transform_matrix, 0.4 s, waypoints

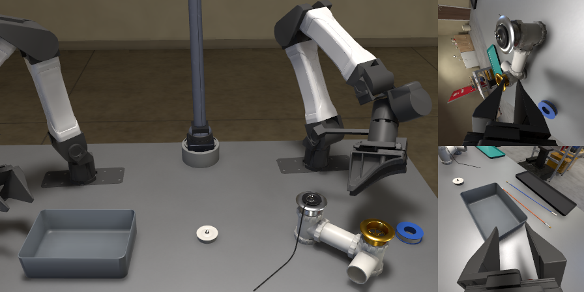R 300 -373 121, 61 61 -51, 79 -55 29, 53. L 318 289 117, 74 -33 -59, -42 46 -78, 25. Camera 1026 -55 677, -84 9 -53, 10 99 0
right matrix: 0.106 0.786 0.610 0.300 0.577 -0.548 0.606 -0.373 0.810 0.287 -0.511 0.121; gripper: 0.053
left matrix: -0.529 -0.421 0.737 0.318 -0.824 0.464 -0.326 0.289 -0.205 -0.780 -0.592 0.117; gripper: 0.025

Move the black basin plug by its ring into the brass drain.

right matrix: -0.222 0.845 0.486 0.339 0.617 -0.264 0.741 -0.310 0.755 0.464 -0.463 0.147
left matrix: -0.637 -0.289 0.714 0.320 -0.690 0.628 -0.361 0.276 -0.344 -0.723 -0.600 0.126; gripper: 0.024
